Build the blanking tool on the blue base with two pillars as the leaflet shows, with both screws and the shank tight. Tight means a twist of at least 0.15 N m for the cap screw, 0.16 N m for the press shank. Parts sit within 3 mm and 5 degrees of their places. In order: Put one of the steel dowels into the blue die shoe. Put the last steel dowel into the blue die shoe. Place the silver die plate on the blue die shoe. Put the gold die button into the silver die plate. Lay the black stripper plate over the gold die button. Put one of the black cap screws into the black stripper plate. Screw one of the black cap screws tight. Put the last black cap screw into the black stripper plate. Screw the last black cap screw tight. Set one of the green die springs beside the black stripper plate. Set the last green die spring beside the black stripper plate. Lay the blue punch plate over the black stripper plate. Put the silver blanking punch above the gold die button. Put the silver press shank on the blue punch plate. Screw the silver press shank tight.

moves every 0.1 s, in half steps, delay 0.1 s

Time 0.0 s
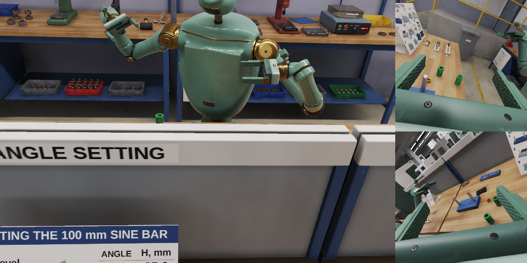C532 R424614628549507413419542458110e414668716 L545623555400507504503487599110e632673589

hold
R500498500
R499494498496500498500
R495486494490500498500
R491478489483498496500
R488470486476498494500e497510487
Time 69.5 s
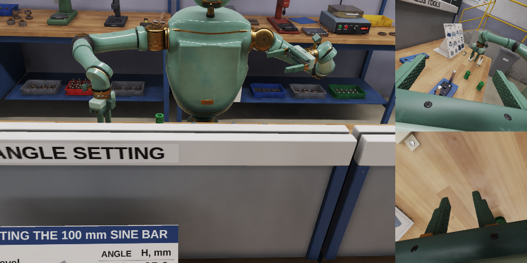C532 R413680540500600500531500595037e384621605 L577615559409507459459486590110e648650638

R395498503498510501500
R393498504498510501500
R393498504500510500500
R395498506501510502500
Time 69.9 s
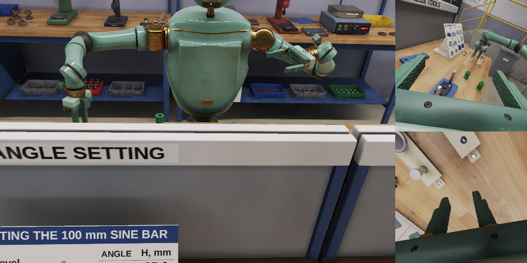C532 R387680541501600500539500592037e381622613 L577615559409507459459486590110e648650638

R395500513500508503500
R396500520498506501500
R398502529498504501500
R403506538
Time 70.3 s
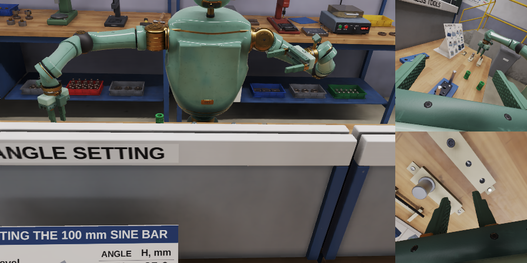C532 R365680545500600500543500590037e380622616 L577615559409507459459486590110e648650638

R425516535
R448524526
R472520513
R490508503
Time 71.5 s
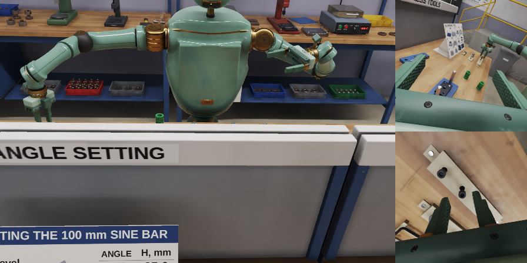C532 R352689552500600500544500590037e380623618 L577615559409507459459486590110e648650638

R501518502
hold
hold
R500500503502500499463
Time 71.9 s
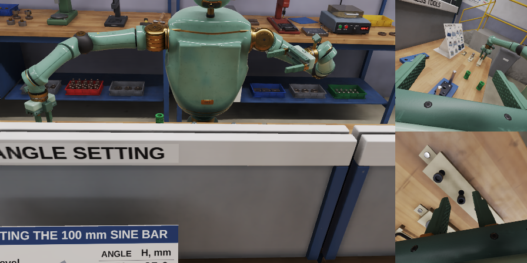C532 R352692553500600500544500590037e380623618 L577615559409507459459486590110e648650638

hold
R500500500
hold
hold
hold
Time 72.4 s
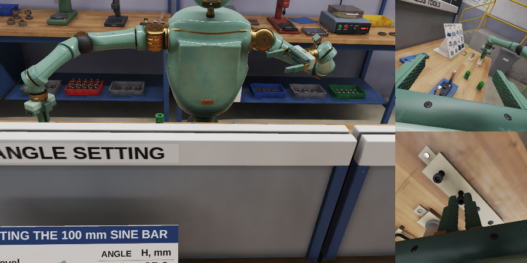C532 R352692553500600500544500590012e380624618 L577615559409507459459486590110e648650638

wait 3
R503500500
hold
hold
R498480501
R498456501
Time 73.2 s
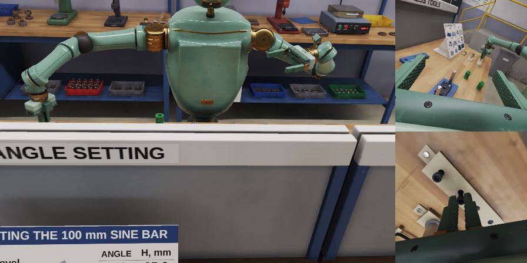C532 R352691553500600501544499590012e380623618 L577615559409507459459486590110e648650638

R500430500
R503414500501498502500
R510404499501494502500
R521404497500488500500
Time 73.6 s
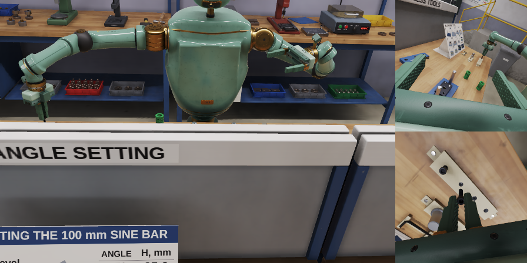C532 R353676553500600500543500590012e379621620 L577615559409507459459486590110e648650638

R551426496500472500500
R580454492501456502500
R594476491503448500500
R599488489503446497500
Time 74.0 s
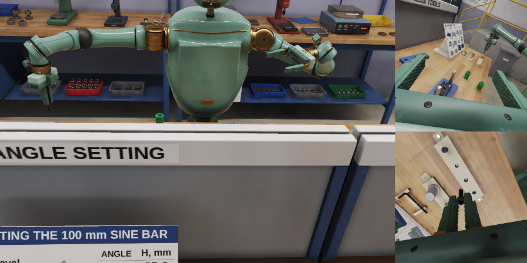C532 R365662551498600500521501598012e379619621 L577615559409507459459486590110e648650638

R599496489502444499500
R600498491502444499500
R602496490500444497500
R600496488500444497500e505494475
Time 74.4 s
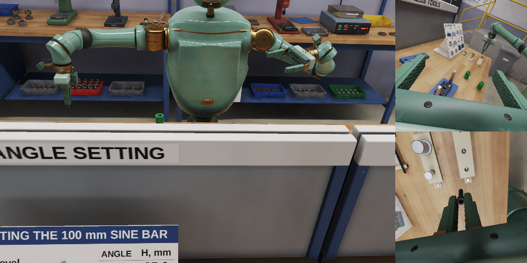C532 R386661549499600500480499598012e380620619 L577615559409507459459486590110e648650638

R602498490502444499500e508490469 Le501498502
R600496491502446499500
R599496489502446499500
R599496489502444499500
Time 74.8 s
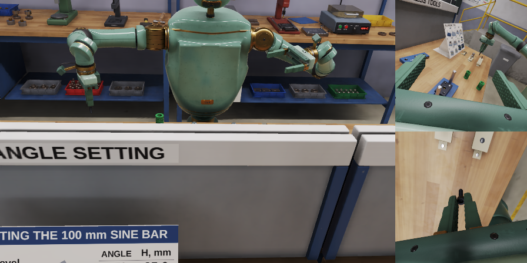C532 R407660547499600500442499582012e382618611 L577615558409507459459486590110e648649638

R597496491500444500500
R597494491500446500500
R597494491502446499500
R597496491502446499500
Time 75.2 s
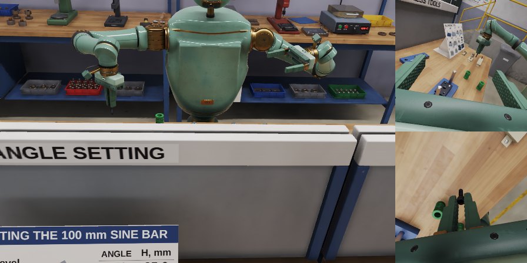C532 R429659544498600500414499552012e388617599 L577614559409507459459486590110e648649638

R596496489500446497500
R596496489499448498500
R596496489500448500500
R597496491500446500500
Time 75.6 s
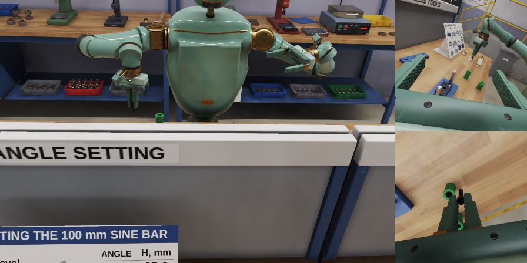C532 R450658542499600500401499513012e398617585 L577615559409507459459486590110e648649638

R596494489500446500500
R597494491500446500500
R596496492500448497500
R597496491500446497500
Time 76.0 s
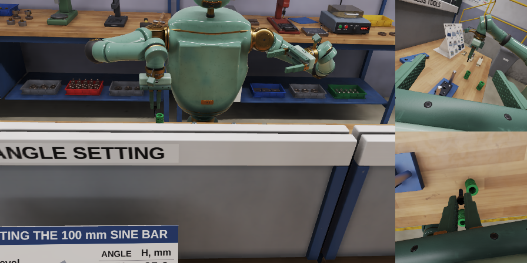C532 R471658540499600500404499473012e412618573 L577615558409507459459486590110e648649638

R596494489500446500500
R596496489500446500500
R597496491499446498500
R596498489499446498500
